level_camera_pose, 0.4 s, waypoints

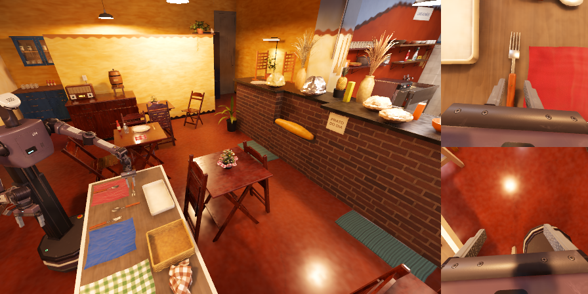R -1126 938 758, 0 98 -21, -100 0 -3, 110. L -747 1035 1216, 17 91 -38, -91 -1 -41, 35. Base. Camera 1065, -1 49 87, 100 1 0
R219734439500598479400500497110 L313759554517591462409499459035 B500500500

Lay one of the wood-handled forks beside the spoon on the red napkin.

R218734439 L315762552518591461409500459035
